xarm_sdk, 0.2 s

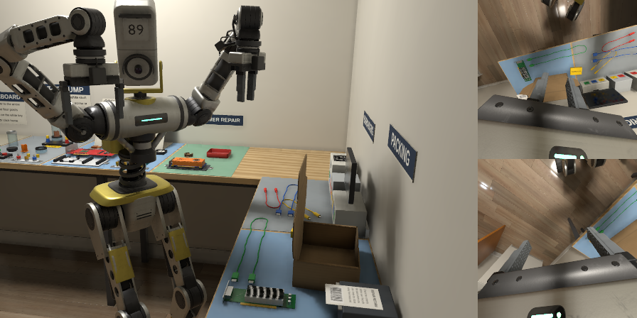R 370 -284 428, 0 0 -100, 0 100 0, 110. L 443 118 452, -4 -1 -100, -23 97 0, 35. Base. Camera 1325 -649 596, -74 62 -27, 64 77 1
right.set_servo_cartesian([369.6, -283.6, 428.1, 179.9, 0.0, 179.9])
right.set_gripper_position(850)
left.set_servo_cartesian([442.6, 117.8, 451.6, -179.9, -2.5, -166.8])
left.set_gripper_position(270)
base.move(0.0, 0.0, 0.0)

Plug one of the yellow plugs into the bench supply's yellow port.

right.set_servo_cartesian([369.3, -283.6, 428.1, 180.0, 0.0, 179.9])
left.set_servo_cartesian([421.6, 140.9, 410.6, -179.6, -5.2, -151.3])
left.set_gripper_position(200)
